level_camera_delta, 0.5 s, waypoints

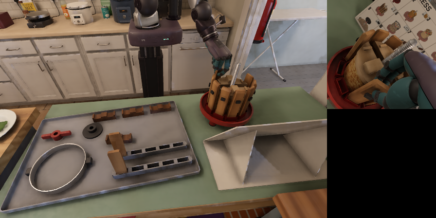R 227 364 613, 3 100 -1, 61 -3 -79, 7, tips 15 35 124, 23 57 125, 6 57 125, -11 43 56, -22 42 51. Base. Camera 1415, -1 68 73, 100 2 0

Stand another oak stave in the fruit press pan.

R500508499500500500502t500498500i500502500m500502500r500500500l501500500
